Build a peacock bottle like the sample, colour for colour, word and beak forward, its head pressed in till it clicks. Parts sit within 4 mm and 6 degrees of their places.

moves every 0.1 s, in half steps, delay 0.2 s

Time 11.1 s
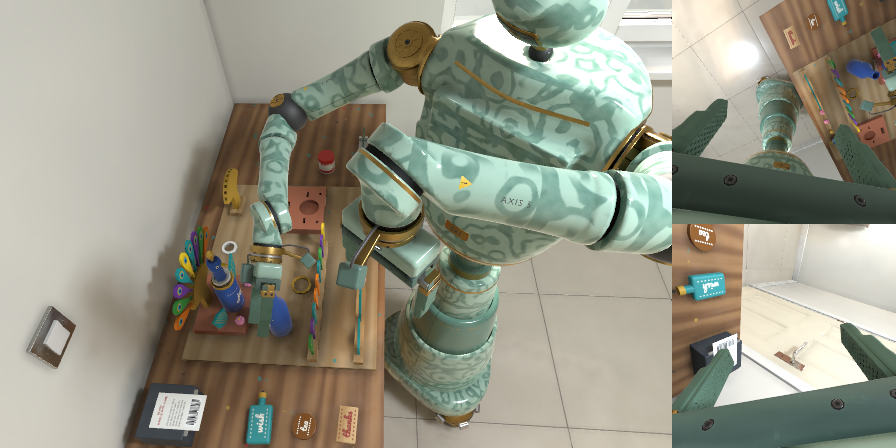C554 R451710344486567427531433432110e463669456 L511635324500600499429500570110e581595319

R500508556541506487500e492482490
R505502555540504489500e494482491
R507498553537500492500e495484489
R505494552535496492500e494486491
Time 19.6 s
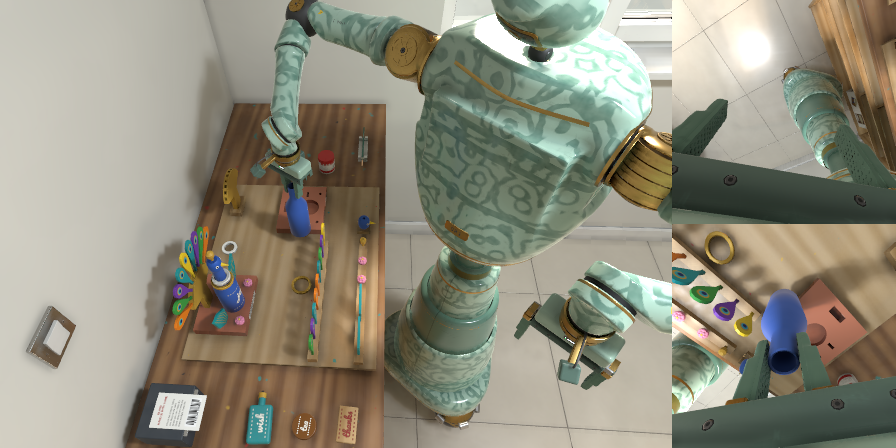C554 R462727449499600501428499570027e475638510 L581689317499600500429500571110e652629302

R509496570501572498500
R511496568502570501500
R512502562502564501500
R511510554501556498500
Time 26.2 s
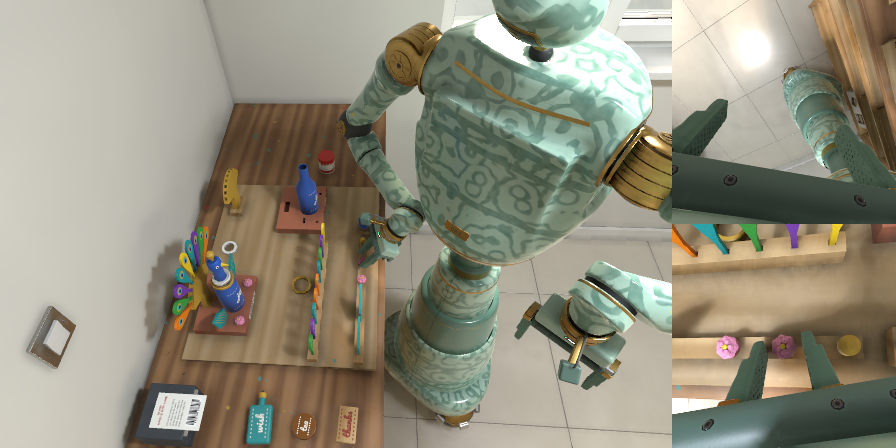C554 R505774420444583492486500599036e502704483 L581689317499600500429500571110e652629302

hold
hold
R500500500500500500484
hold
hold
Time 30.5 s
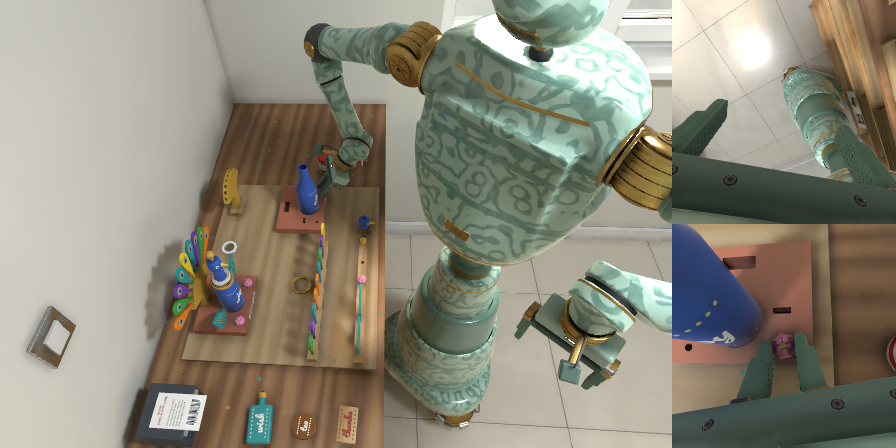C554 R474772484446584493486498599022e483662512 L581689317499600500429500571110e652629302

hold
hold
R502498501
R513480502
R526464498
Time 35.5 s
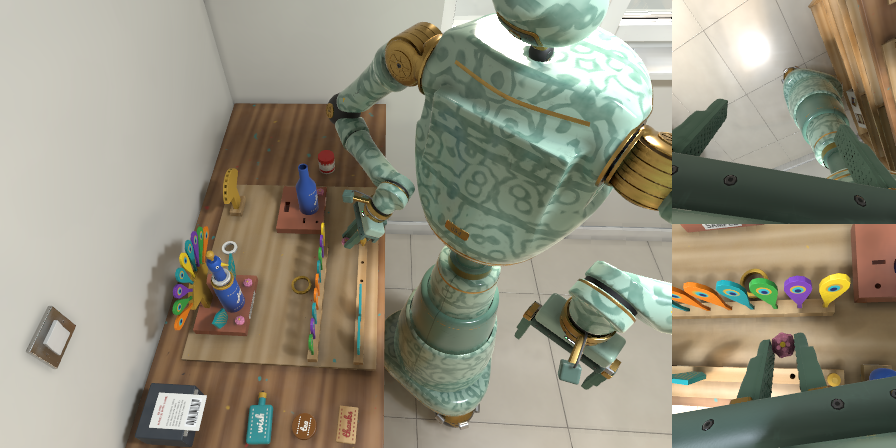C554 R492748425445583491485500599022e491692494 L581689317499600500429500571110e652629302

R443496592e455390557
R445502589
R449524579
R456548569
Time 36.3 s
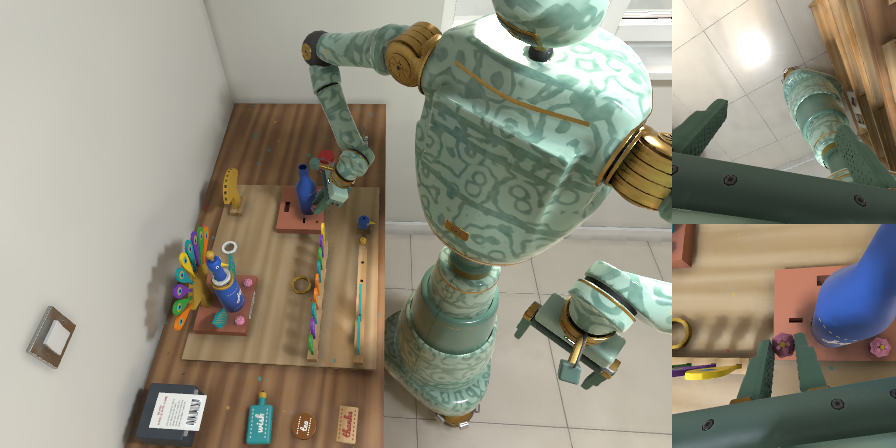C554 R472763456444583492485500599022e482666509 L581689318499600500429500571110e652629302

R502522501
hold
hold
hold
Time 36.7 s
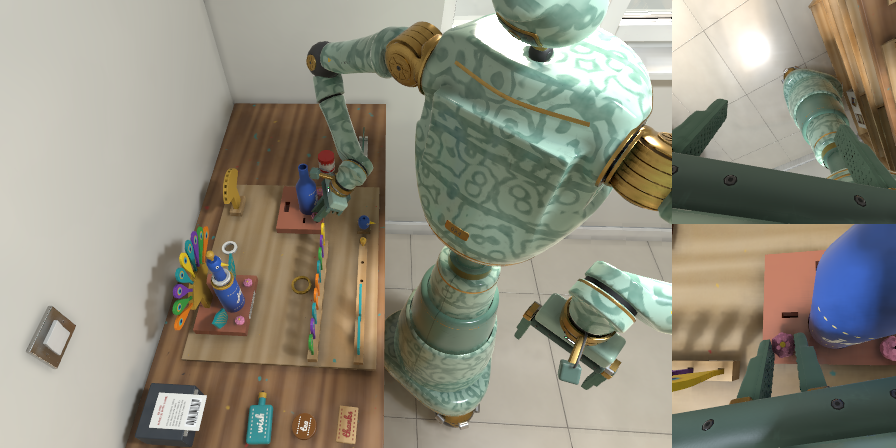C554 R472767456444583492485500599022e483670508 L581689317499600500429500571110e652629302

R501504498501500498500
R501508498
R501510498
R500510500
R500506500
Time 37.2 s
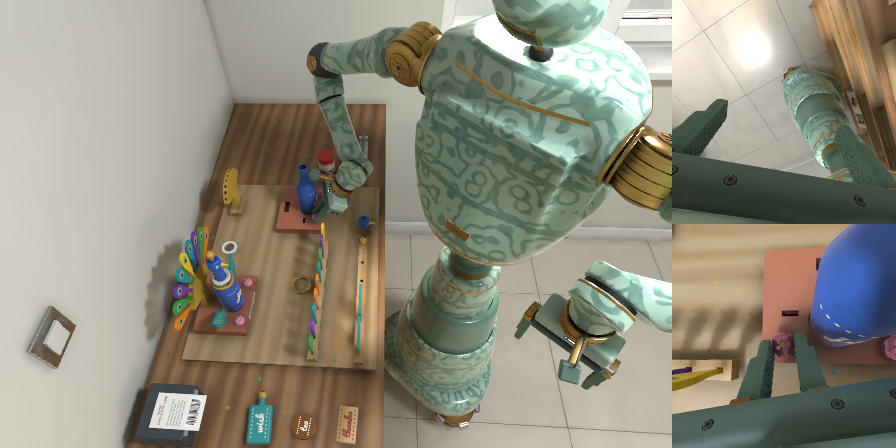C554 R472768456445583492485499599022e484672507 L581689317499600500429500571110e652629302

hold
hold
R500510500
R500520500
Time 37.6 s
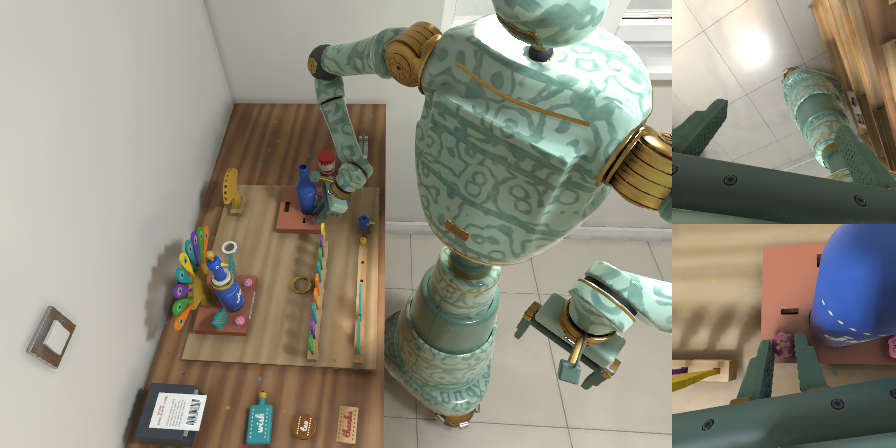C554 R472769456445583492485499599022e484672507 L581689317499600500429500571110e652629302

R499514502
R502504501500500500512
hold
R500500500
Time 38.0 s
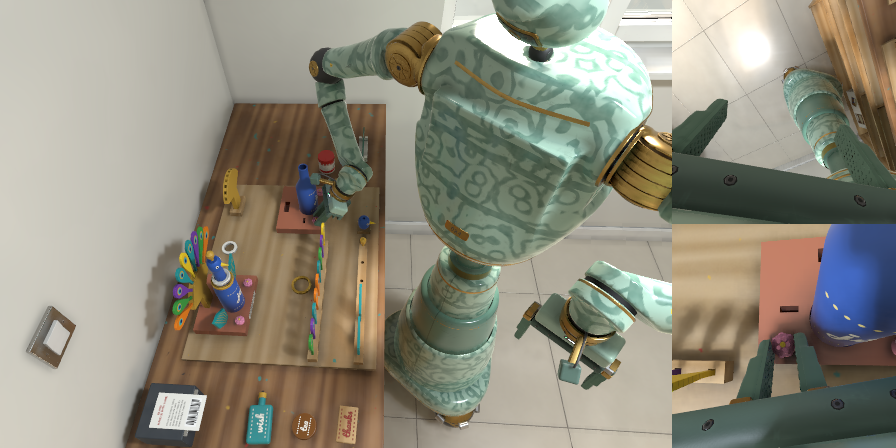C554 R472772456445583492485499599023e485674506 L581689317499600500429500571110e652629302

hold
R502496501
R513480502
R528462502500498500500
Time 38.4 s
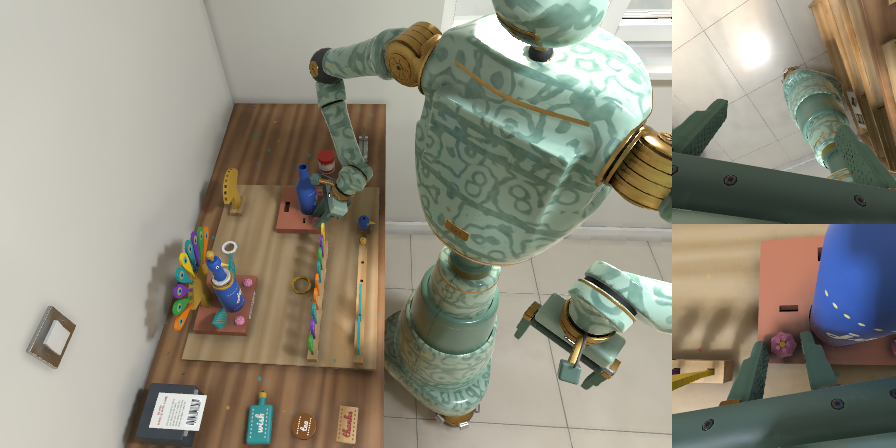C554 R472772456445583492485499599034e485674507 L581689317499600500429500571110e652629302

R554456496504486498500
R576456485507472493500e497486505
R577462456511456491500
R564470425514446488497
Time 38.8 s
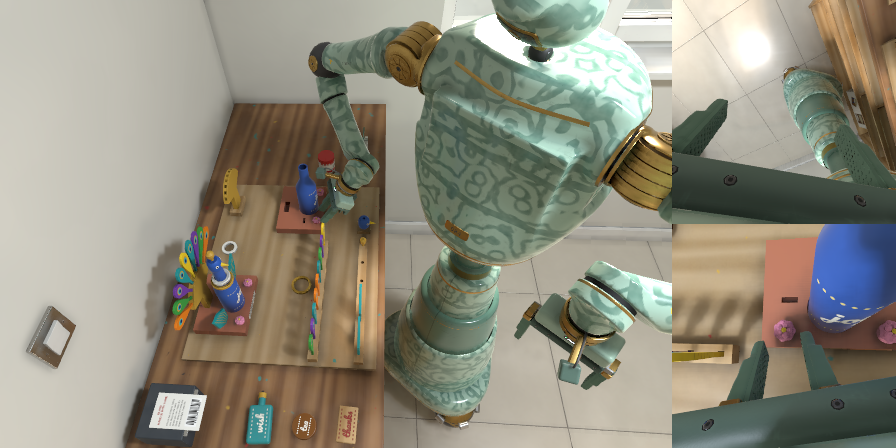C554 R484763455448585489475497597034e484670509 L581689317499600500429500571110e652629302

R544478402512444486500
R527480392512446486500
R519480389512448486500
R519478389511448488500e475536434
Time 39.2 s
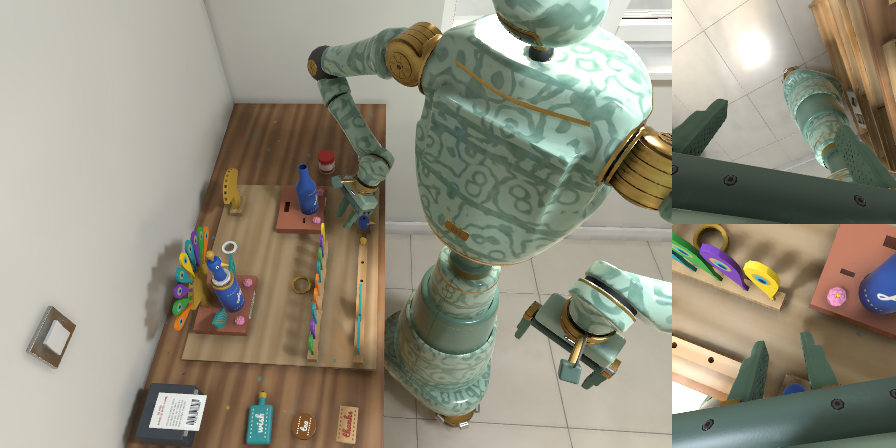C554 R494758435463591479438492578034e483676503 L581689317499600500429500571110e652629302

R521478390511448488500e473534423
R520480392514448488495e476532415
R520480392514448488500e478528406
R521478393511448488500e478520399
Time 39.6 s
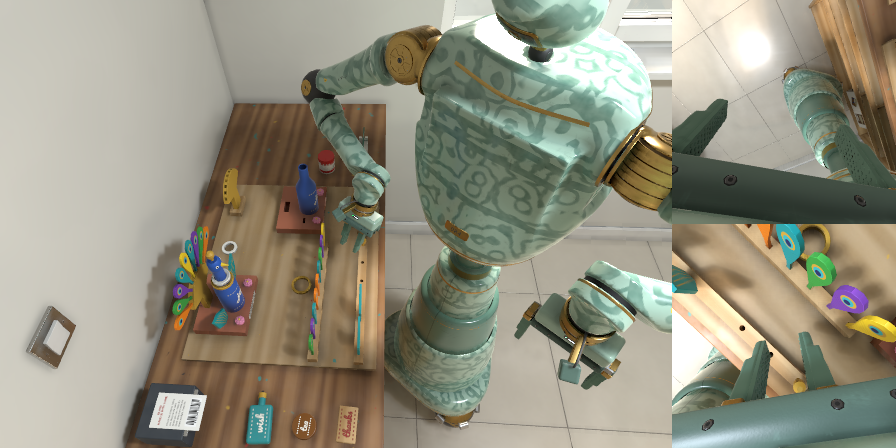C554 R498753411480595477412493547026e478684486 L581689317499600499429500571110e652629302

R521482397511450488500
R517490409511454488500
R512510445506472492500
R505526479502490497497
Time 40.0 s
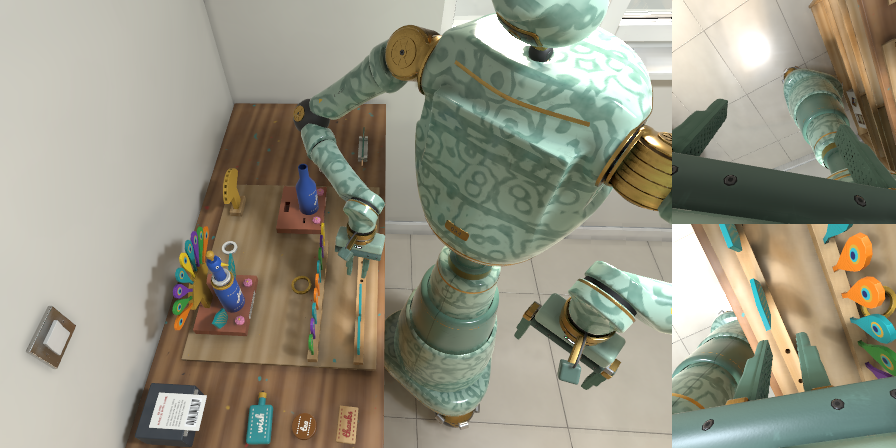C554 R503750389497598482401499510026e474687463 L581689317499600500429500571110e651629302

R501522498500498500497
hold
hold
hold
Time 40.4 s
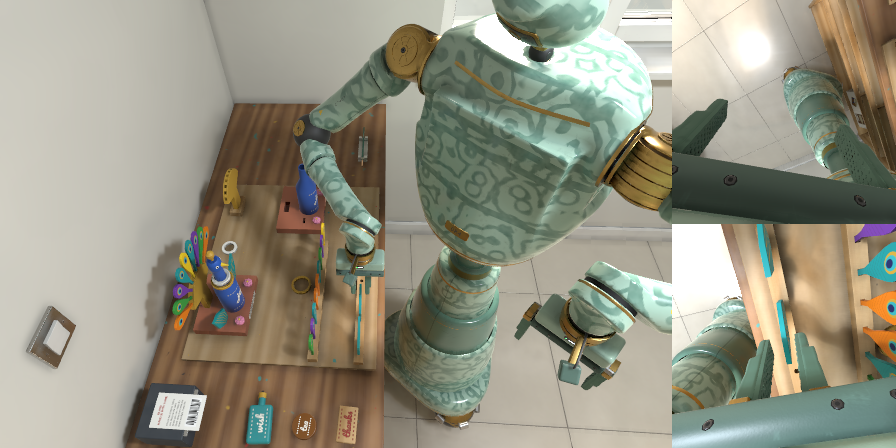C554 R503754386499598483400500505023e475689460 L581689318499600500429500571110e652629302

hold
hold
hold
R502500501e522524513
Re547546523
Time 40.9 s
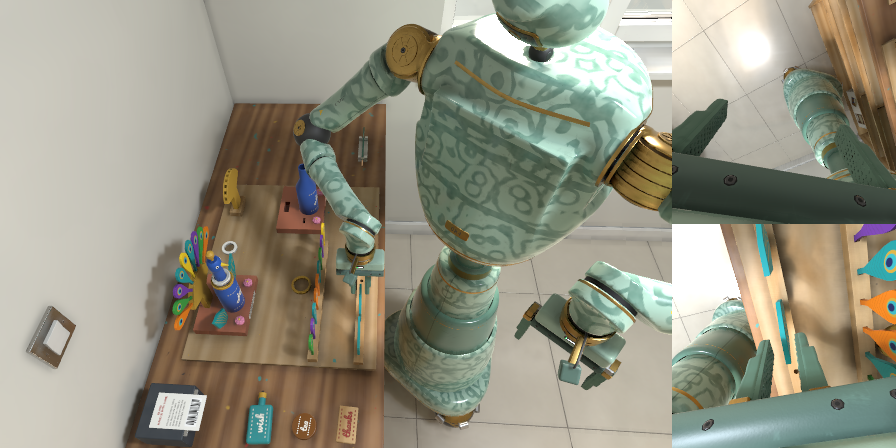C554 R503754386499598482400500505023e475689461 L581689317499600500429500571110e652629302

Re559552524
Re567552520
R502500501500500500500e572552516
Re578548511
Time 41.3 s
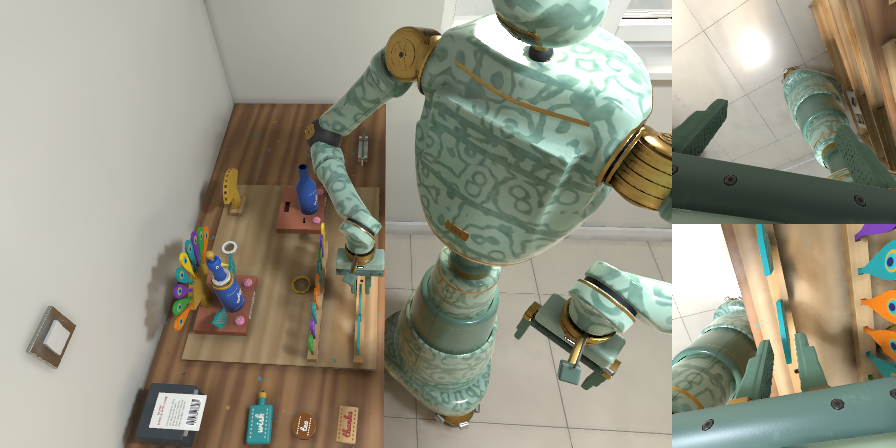C554 R503754386499598482400500505023e487700465 L581689317499600500429500571110e652629302

Re585546504
Re590542497
Re595536491
R501500498499500502500e597530483
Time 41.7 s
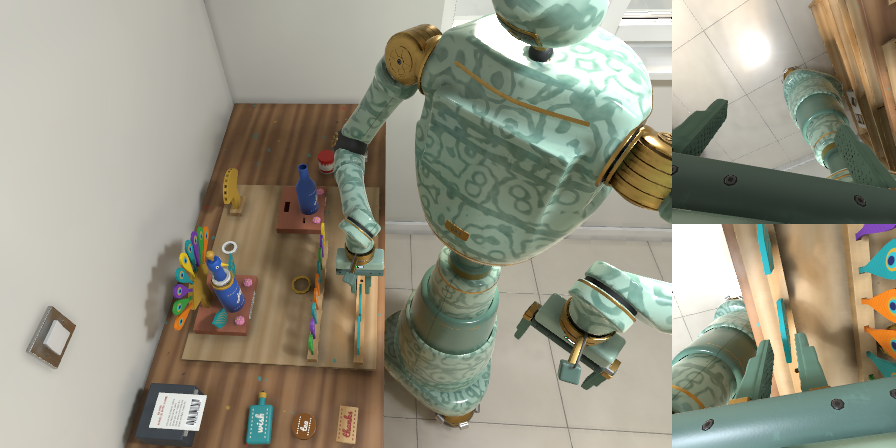C554 R503754386499598483400500506023e506710467 L581689317499600500429500571110e652629302

Re587522480
R502500501
R500500500500500500500e515504496
R498500499
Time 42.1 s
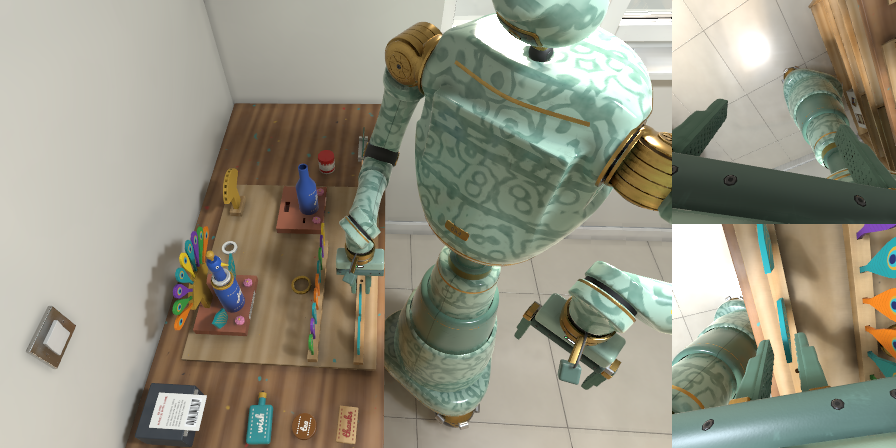C554 R503754386499598482400500506023e522714464 L581689317499600500429500571110e652629302

hold
hold
R501520496
R500542490500500503500
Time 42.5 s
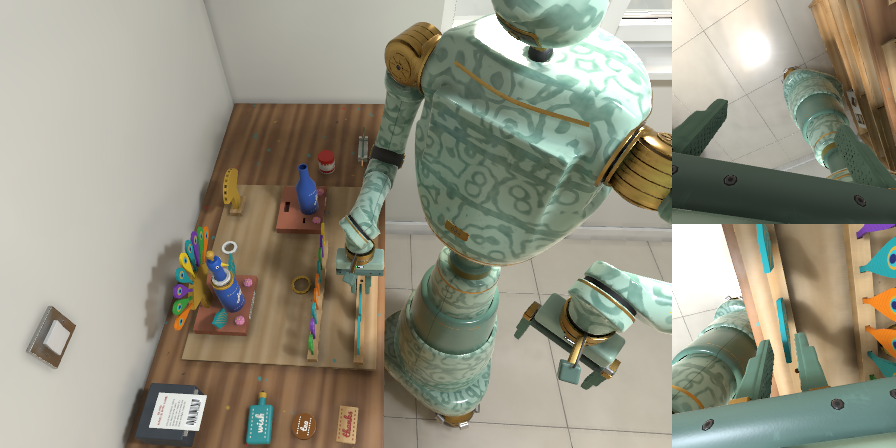C554 R503754386499598483400500506023e523714463 L581689317499600500429500571110e652629302

R496552488
R496550488
R500532493
R501512498
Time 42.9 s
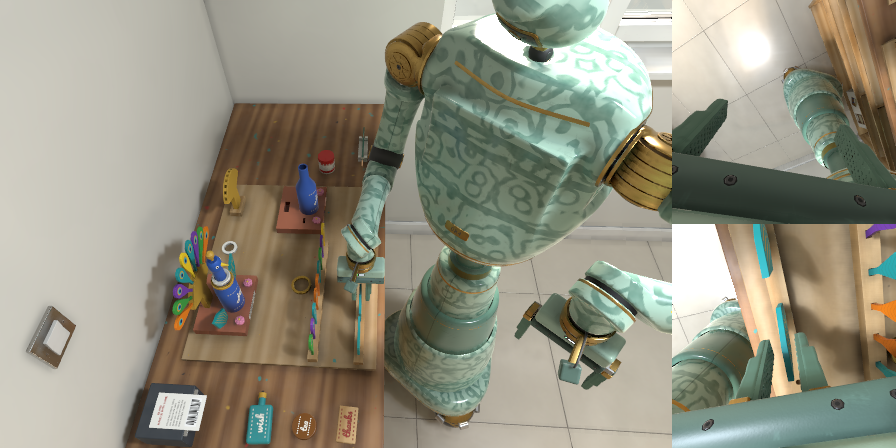C554 R503764384498599483400499506023e521714462 L581689317499600500429500571110e652629302

R500502500
hold
hold
R500500500500500500483
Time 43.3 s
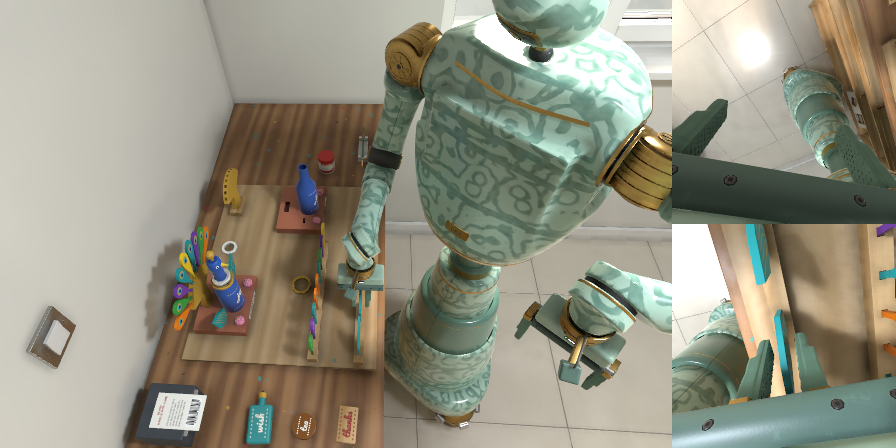C554 R503767383498598483400499505023e521714462 L581689317499600500429500571110e652629302

hold
hold
hold
R500488500500500500497
R499466502
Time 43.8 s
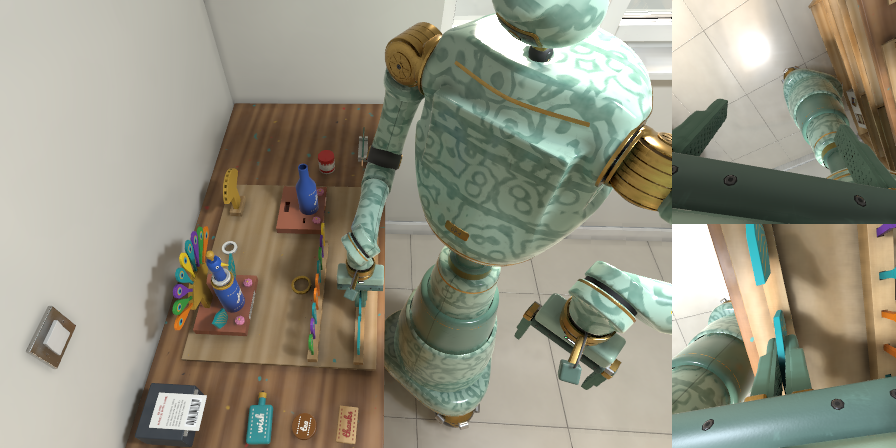C554 R503767383498598483400499505006e521714462 L581689317499600500429500571110e652629302

R512446504
R533430509500500500507
R539428525500500500500
R530438548497500500500
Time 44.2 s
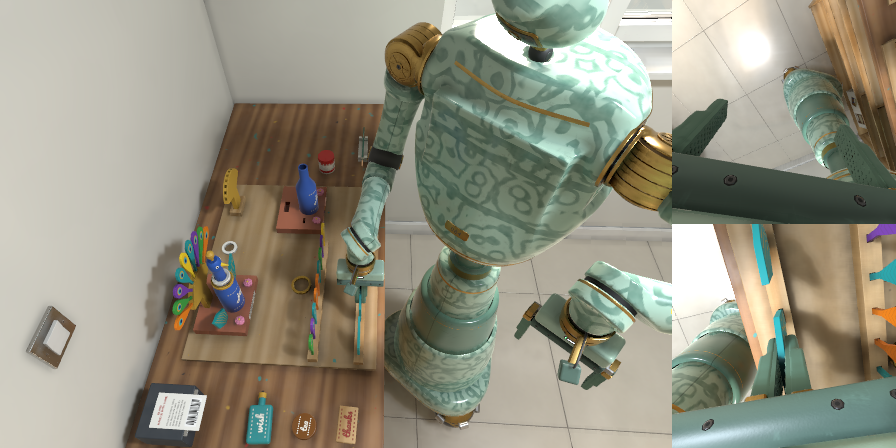C554 R505758384498598482400499506005e524715462 L581689317499600500429500571110e652629302

R507458571
R474482587
R452496593498500499500
R446500594
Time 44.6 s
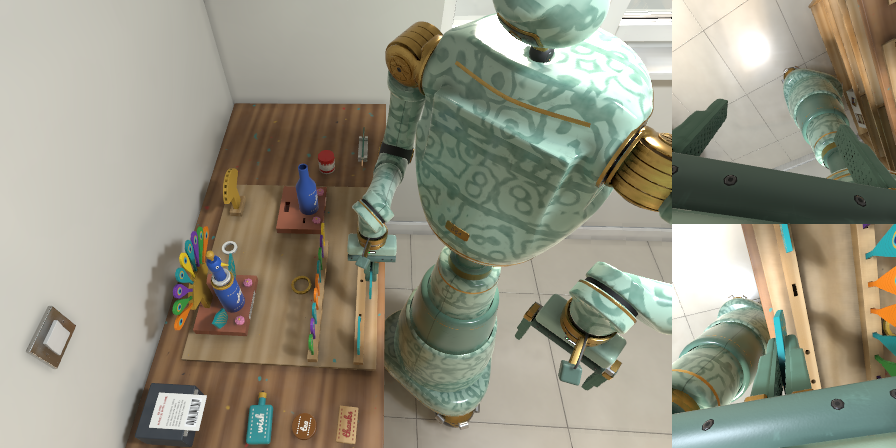C554 R507746398497598481400498506005e528713474 L581689317499600500429500571110e652629302

R447500593499500502500
R449500591499500502500e486454590
R450500592497500500500e495450587
R454500597e502446584
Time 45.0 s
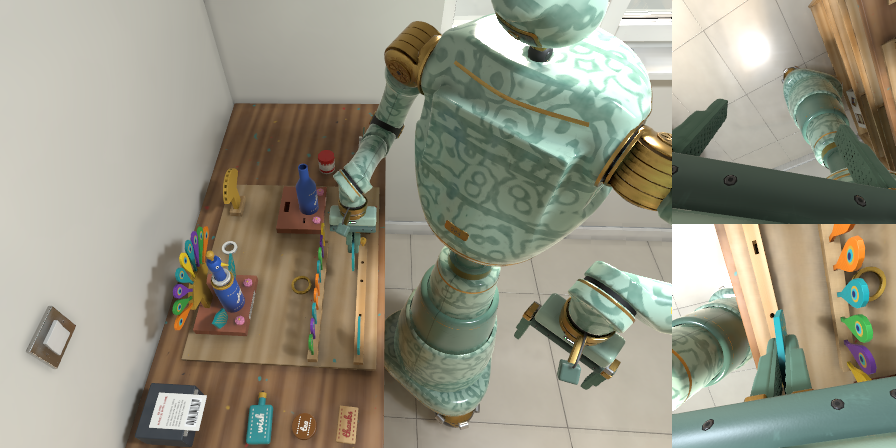C554 R496746416498598479400499505006e523705495 L581689317499600500429500571110e652629302

R460500599e514442578
R467500599499500502500e525440569
R473500601497500500500e537442562
R478500604e544446553
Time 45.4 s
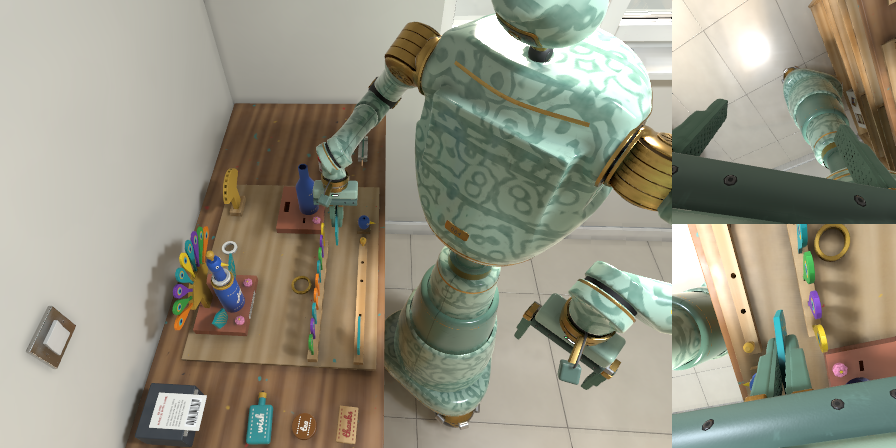C554 R486746440498597477400499505006e525692513 L581689317499600500429500571110e652629302

R483500605e548450543
R484500603499500502500e548454533
R484500603e552472517
R483500605497500500500e561502494
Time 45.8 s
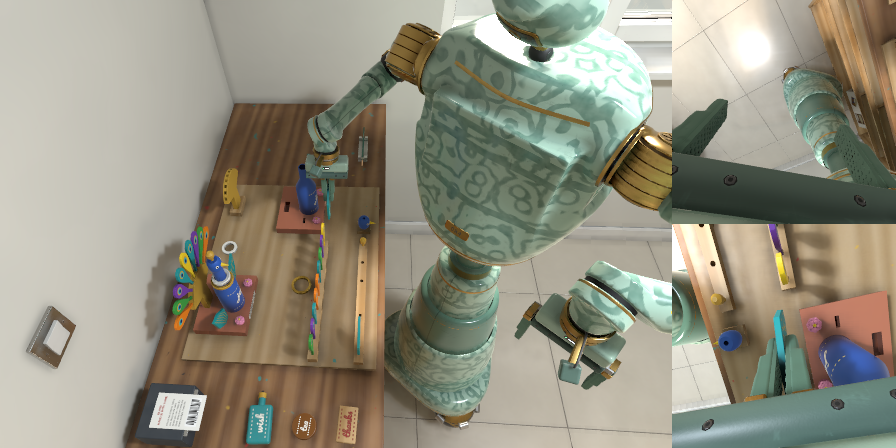C554 R481746463498597476400499505006e535680523 L581689317499600500429500571110e652629302

R476508598e540518481
R459522583e498516489
R442534562500500500500e464518492
R432544538
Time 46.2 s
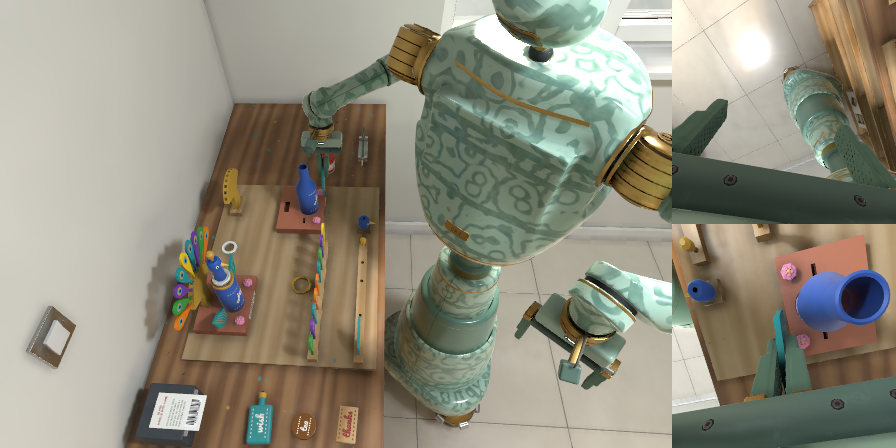C554 R476747482498597474400499505006e542682522 L581689317499600500429500571110e652629302

R446548518500500500500
R473546503
R494532498
hold
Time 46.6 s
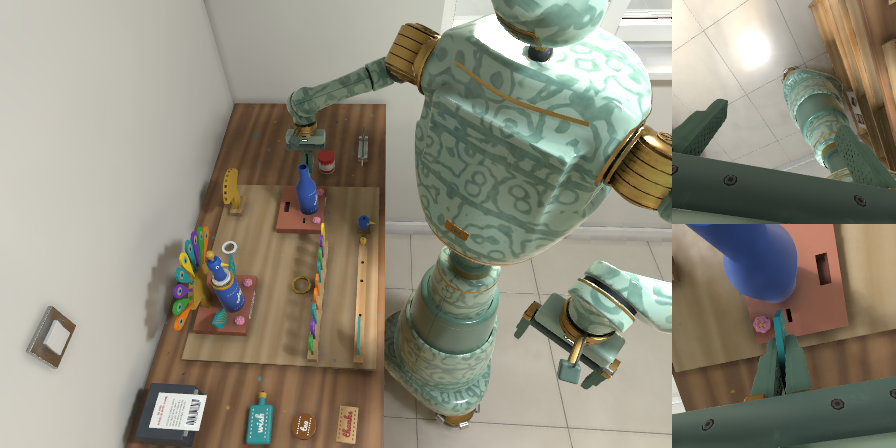C554 R464757490499596473400500505006e533687519 L581689318499600500429500571110e652629302

R501502498
hold
hold
hold
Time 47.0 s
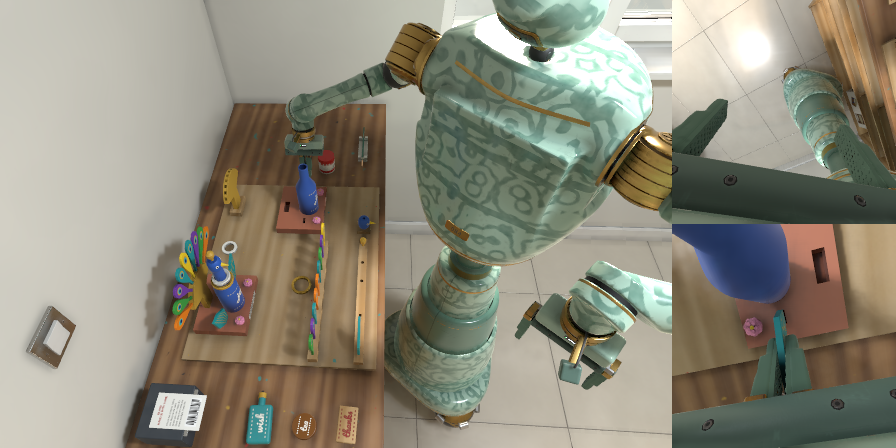C554 R464760490498597474400500505006e533688518 L581689317499600500429500571110e652629302

R498504499
R498508499
R498508499
R499506502
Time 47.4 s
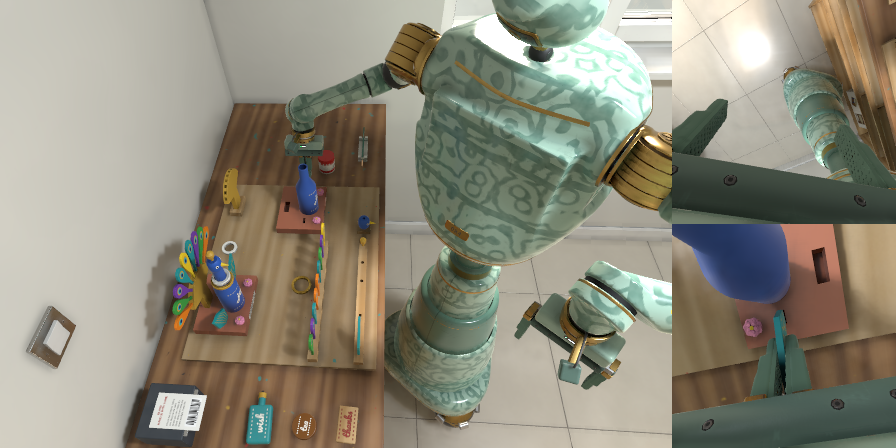C554 R464760489498597474400500504006e533688517 L581689317499600500429500571110e652629302

R500502503
R501502506
R500504500506500499500
R501506496510500500500
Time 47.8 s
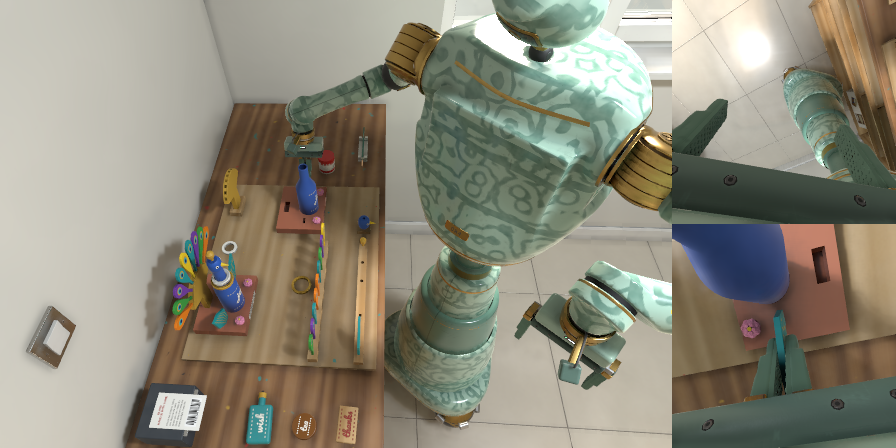C554 R464761490498597474400500504006e533689517 L581689317499600500429500571110e652629302

hold
R500500500503500500500
hold
hold
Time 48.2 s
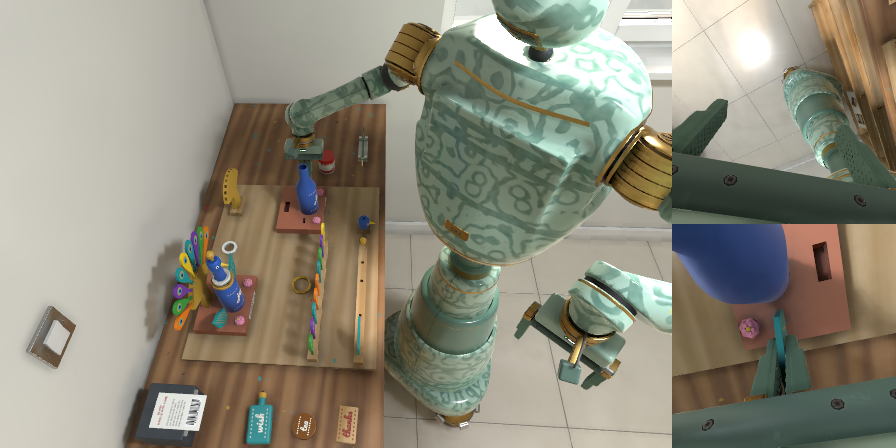C554 R464762489499598478400500504006e532689517 L581689317499600500429500571110e652629302

R500504497507500500500
R500508493513500499500
R499508492511500498500
R499508494507500500500
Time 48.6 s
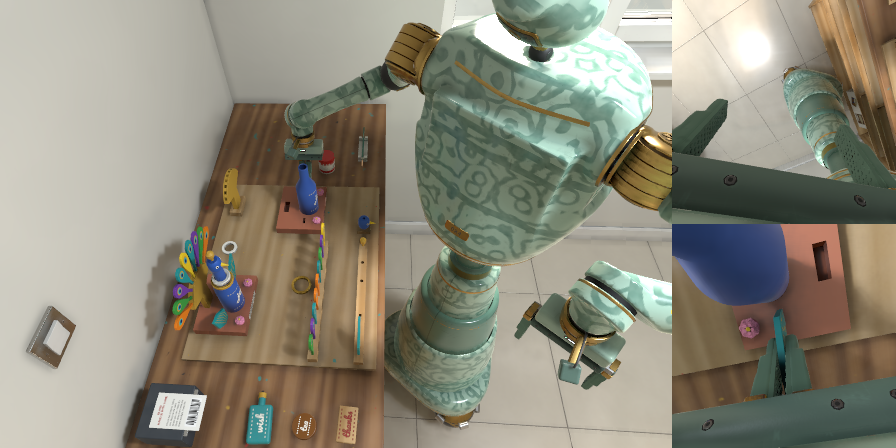C554 R464763489499598482400500505006e531689517 L581689317499600500429500571110e652629302

R501508496
R500504497500500500514
hold
hold
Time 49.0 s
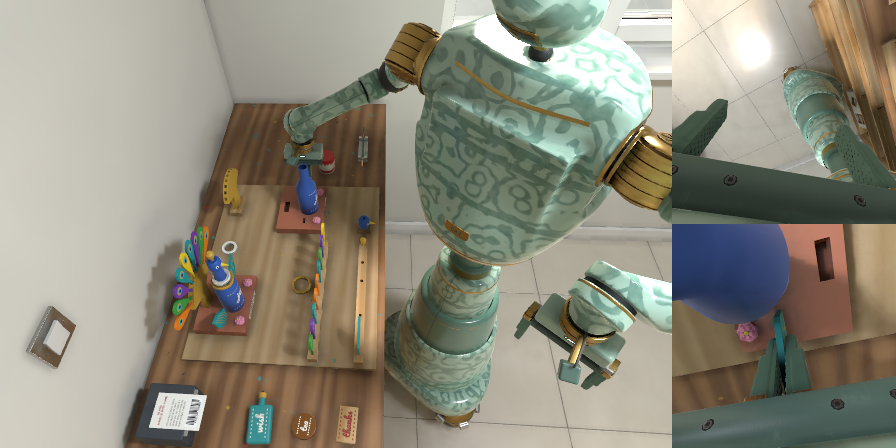C554 R463764488499599488400499504006e530690516 L581689317499600500429500571110e652629302

hold
R502496501
R502480504e507496505
R501462506
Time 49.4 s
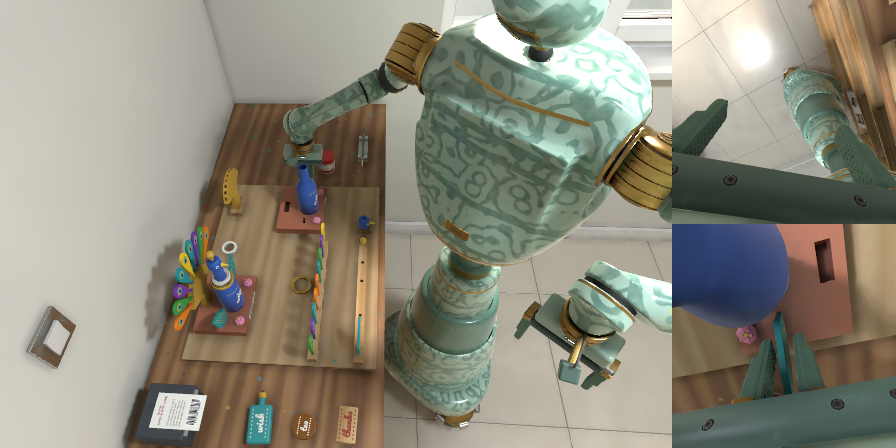C554 R463765488499599487400500504020e530690516 L581689317499600500429500571110e652629302

R501446508
R506438509
R532440500
R558448490
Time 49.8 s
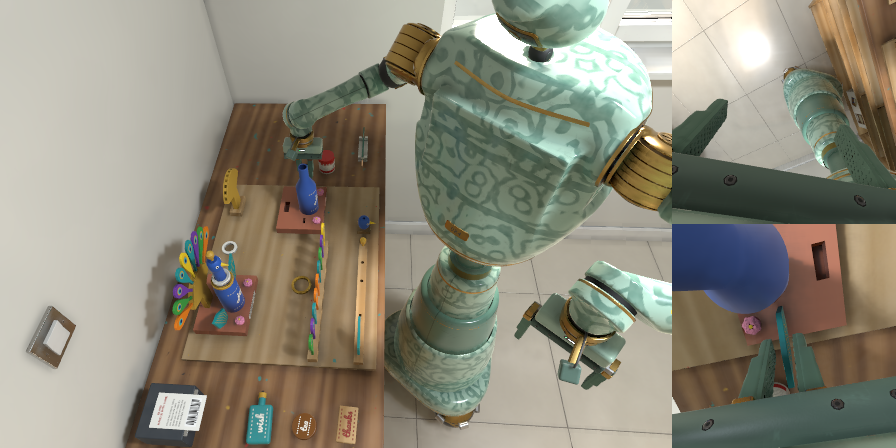C554 R464755489499599487400499504020e531684521 L581689317499600500429500571110e652629302

R570464463498500499500e554486506
R567480432497500500500e542504493
R551494409e515516489
R536500400498500499500e489526485
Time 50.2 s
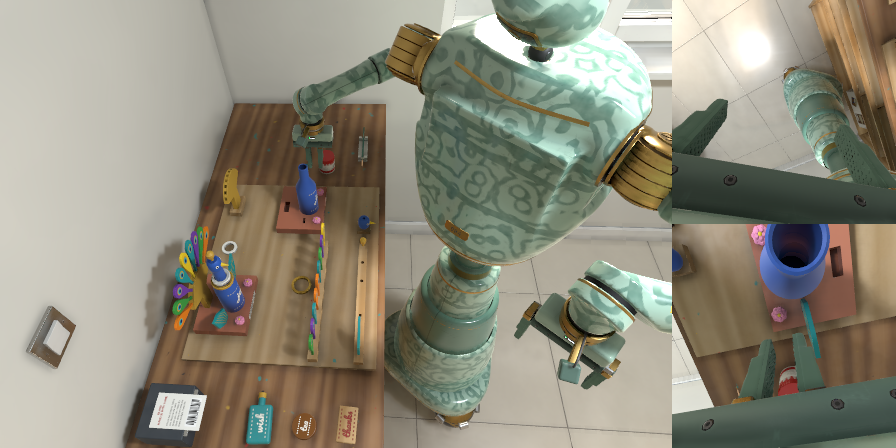C554 R476745484499599487400499505020e541681523 L581689318499600500429500571110e652629302

R529500396497500498500e476532478
R529498396e471536472
R531498397e469544464
R531500397497500500500e469548457
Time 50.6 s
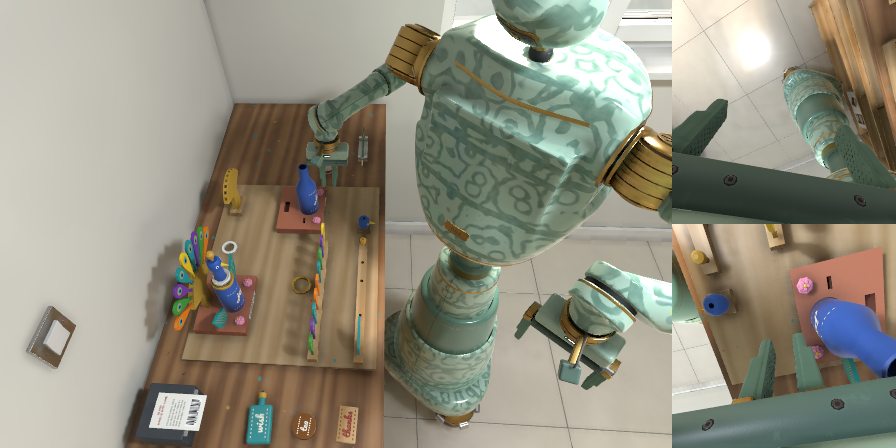C554 R484745462498599485400499505020e537688518 L581689317499600500429500571110e651629302

R531500397e470550449
R531498397e470552438
R531498397497500498500e478554426
R531500397e485554416
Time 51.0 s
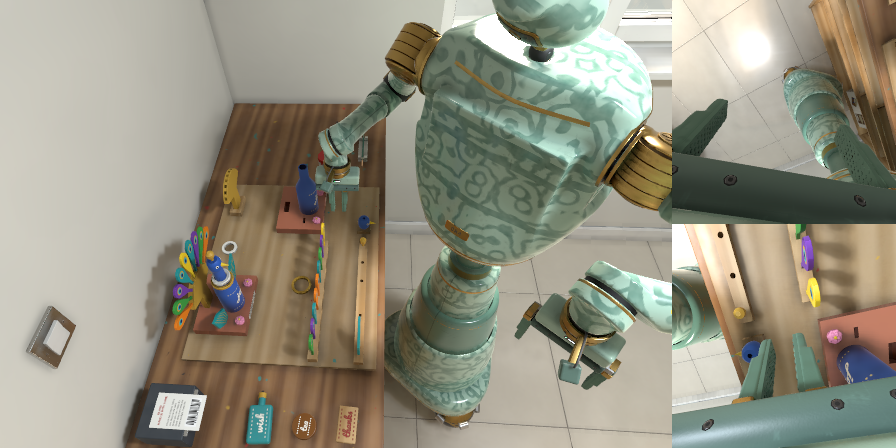C554 R491745439498599484400499505020e531699506 L581689317499600500429500571110e652629302

R531500397497500500500e491550411
R529498396e498544406
R531498397e502536403
R531498397e506528404
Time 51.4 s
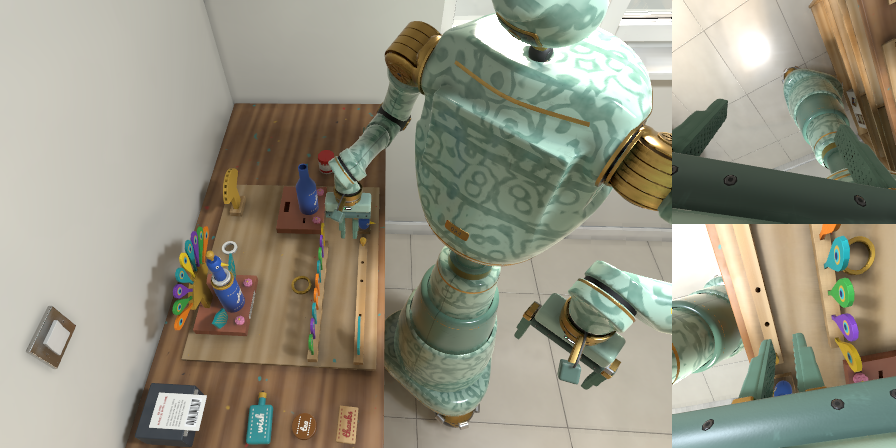C554 R499745413498598483400499506020e529710486 L581689317499600500429500571110e652629302

R531498397496500499500e508522405
R531498397e508514408
R530500399
R530500399
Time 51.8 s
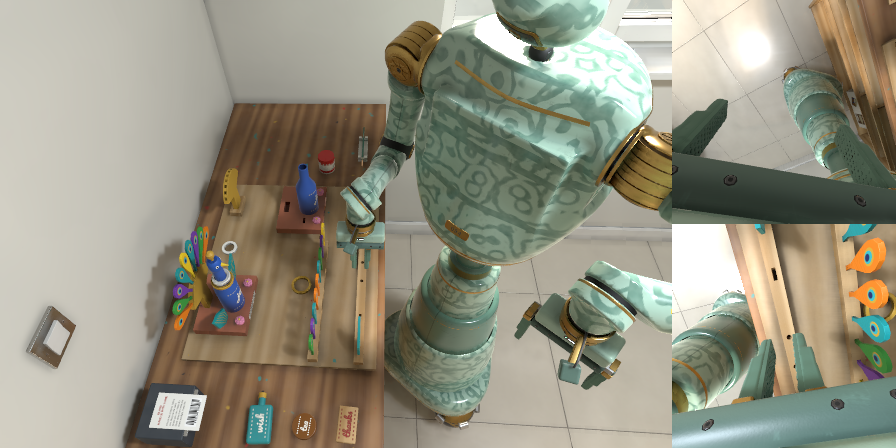C554 R506745390498598481400499506020e530715464 L581689317499600500429500571110e652629302

R527500399497500500500
R514502403496500499504
R473514434
R437528468
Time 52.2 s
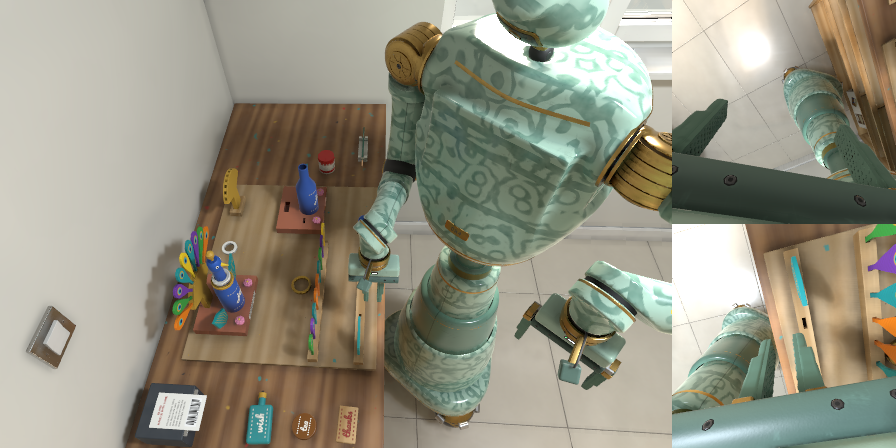C554 R511746368497598480400498506023e530714445 L581689317499600500429500571110e651629302

R445538491 L498498503
R474538502497500500500
R495524504
R500510503
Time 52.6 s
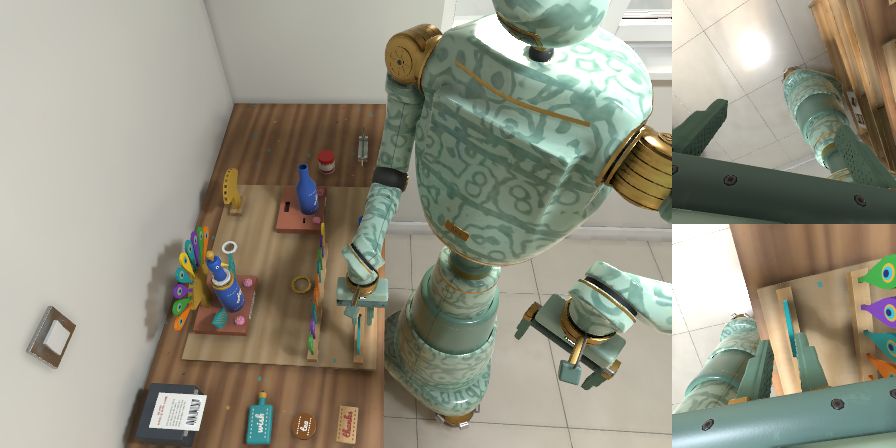C554 R502752363498598480400499506024e521712442 L580689317499600500429500571110e651629302

hold
hold
hold
hold
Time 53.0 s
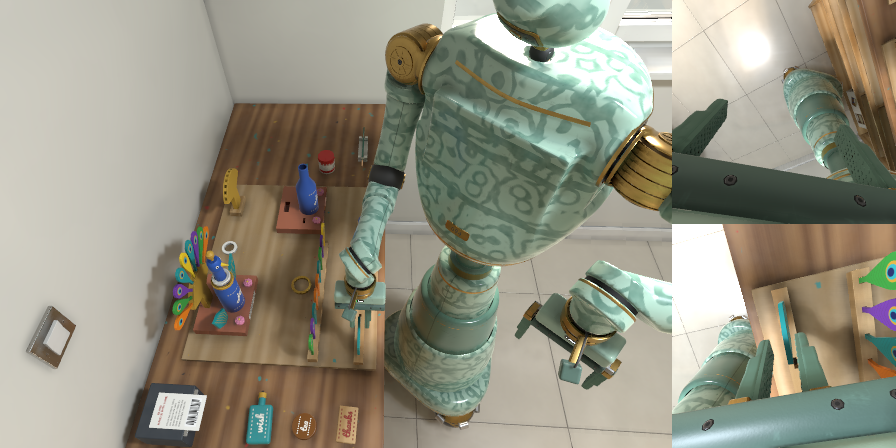C554 R502754363497598479400498506024e521713443 L581689317499600500429500571110e651629302

R501510498
R499524494
R497536493
R497542493
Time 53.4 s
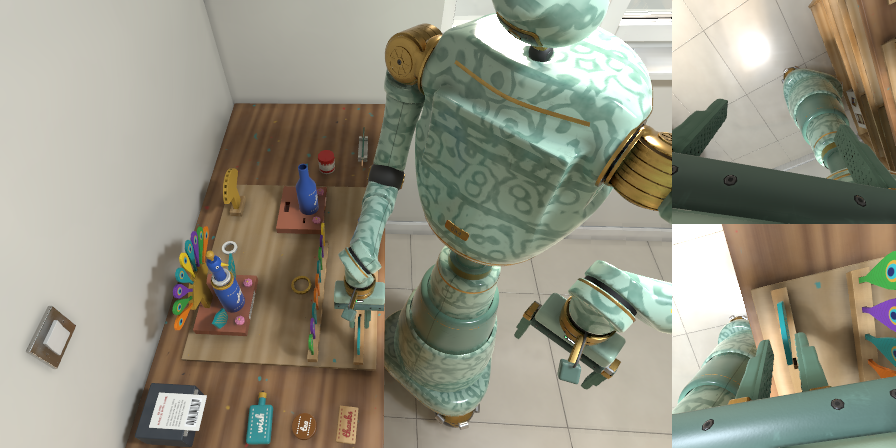C554 R502757363497598479400498506024e520712443 L581689318499600500429500571110e651629302

R499540492
R499532492
R498520496500500500500
R500508500501500498483
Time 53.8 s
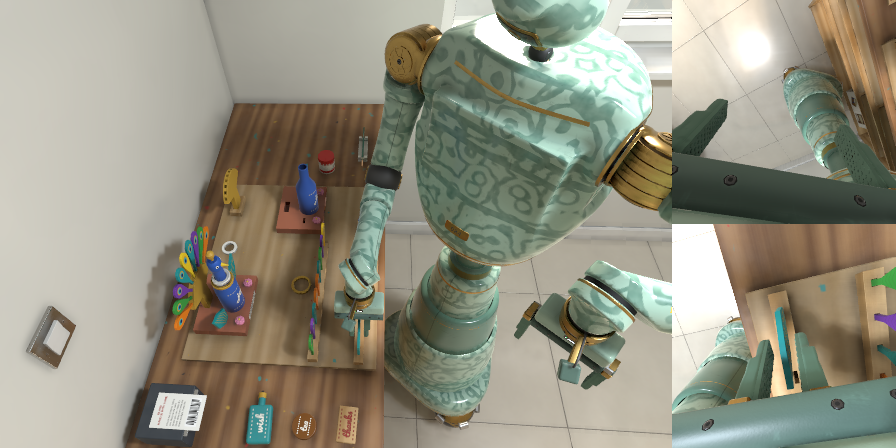C554 R501765361497598479400498506024e518712442 L581689318499600500429500571110e651629302

hold
hold
R500500500500500500497
R500496500
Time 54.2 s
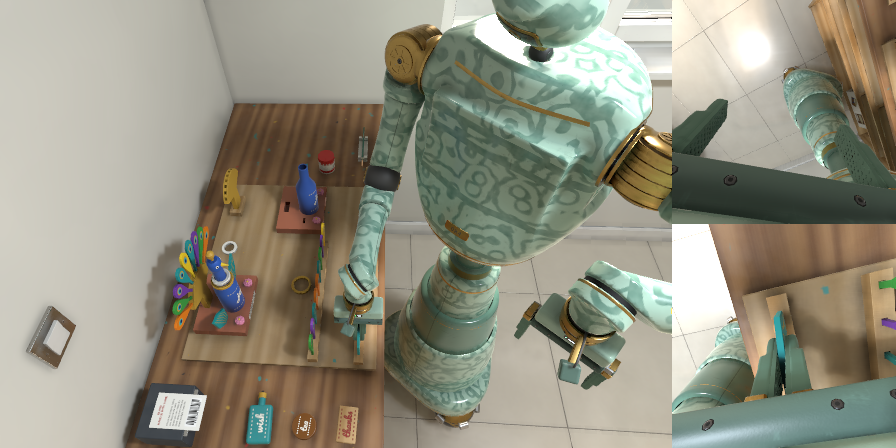C554 R501767361498598480400499506006e518712442 L581689317499600500429500571110e651629302

R500478500
R500456503500496500507
R499432509497480500500
R495414518498460499500
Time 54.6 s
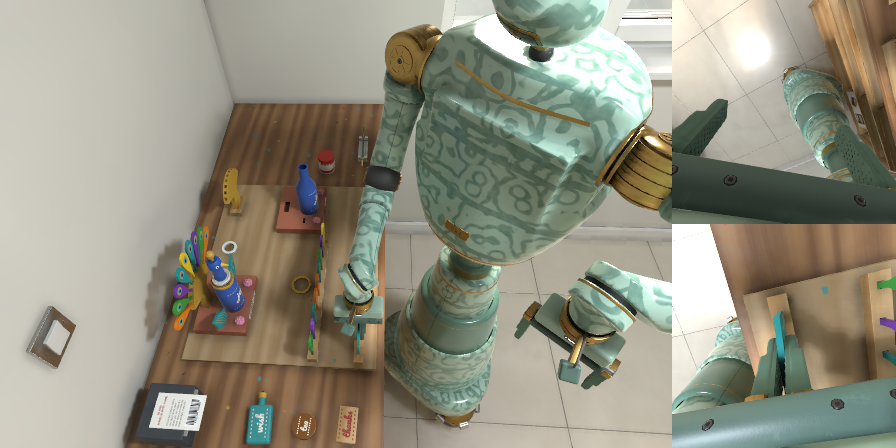C554 R501763360498598480400499505005e519712442 L581689317499600500429500571110e651629302

R492408526500444500500
R488410531500432500500
R484422540498428499500
R479436551500428497500e423478529
